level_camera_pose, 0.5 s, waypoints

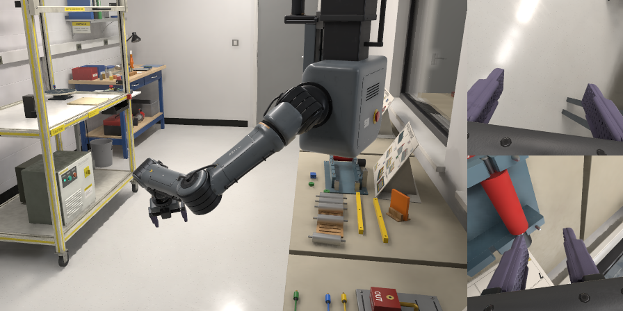R 581 671 2280, 49 74 46, 13 -59 80, 43. L -228 726 1475, 10 85 52, 98 -16 8, 94. Base. Camera 1657, 0 31 95, 100 0 0
R645668820549574546513441580043 L443681619510585552598484508094 B500500500

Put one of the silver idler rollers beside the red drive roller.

R645665820549574546513441580043
